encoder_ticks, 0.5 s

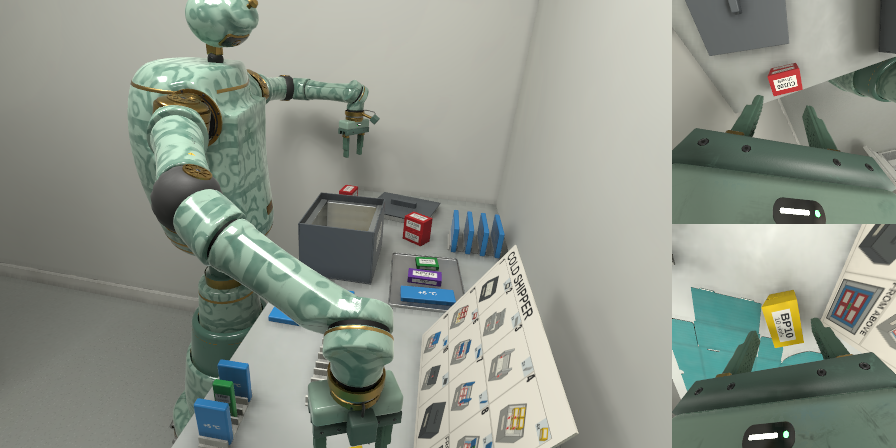R joints 80 70 -101 49 127 -83 -106, 404 -657 982, -1 1 -100, 96 29 0, 72. L joints 44 84 -42 113 122 -111 20, 358 440 1087, -1 -1 -100, -69 -72 1, 56. Torso joints 440. Base. Camera 402 -1016 1498, -6 90 -44, 100 8 2
2958,2849,896,2608,3489,1107,840,72,2550,2999,1565,3338,3433,786,2273,56,440,0,0,2048

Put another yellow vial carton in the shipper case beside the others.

2943,2840,897,2593,3487,1122,823,72,2535,3040,1568,3280,3438,821,2227,56,440,0,0,2048
